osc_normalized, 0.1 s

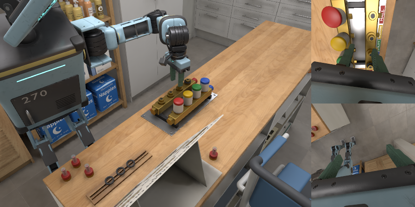R 307 -394 345, 0 0 -100, 0 -100 0, 110. L 343 474 155, 0 0 -100, -100 7 0, 43. Base. Camera 989 -93 763, -62 43 -65, 59 80 -3

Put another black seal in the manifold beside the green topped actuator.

[0.000, 0.000, 0.000, 0.000, 0.000, 0.000, -1.00, 0.059, -0.131, -0.001, 0.000, 0.000, 0.000, 0.21, 0.000, 0.000, 0.000]
